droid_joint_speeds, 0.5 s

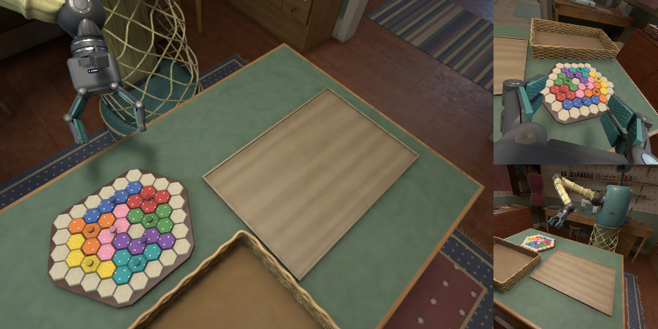R joints 141 65 21 126 35 64 105, 707 -491 163, 70 -40 -60, -49 -87 0, 100. Torso joints 604. Camera 1124 -614 676, -31 43 -85, 74 67 7

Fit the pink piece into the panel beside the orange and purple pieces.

done
